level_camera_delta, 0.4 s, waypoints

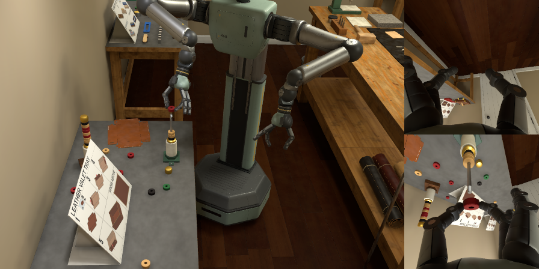R -98 998 1585, -26 83 -49, 88 1 -47, 26, tips 0 -23 144, 23 78 145, 0 20 146, -23 78 145. L 378 1110 1472, -11 92 -38, 95 -1 -30, 53, tips 0 36 145, 23 -102 129, 0 -35 147, -23 -102 129. Base. Camera 1291, 2 59 81, 100 -4 0

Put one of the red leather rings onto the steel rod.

R498519502500500500486t500514495i500500500m500477491r500500500 L500500500500500500501t500500500i500501501m500500500r500500501 B500500500
